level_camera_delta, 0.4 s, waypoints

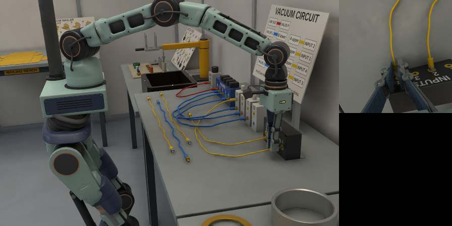R 293 513 1091, 0 100 0, -19 0 98, 10. Base. Camera 564, -2 34 94, 100 5 0

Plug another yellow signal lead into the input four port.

R517497502500500495490
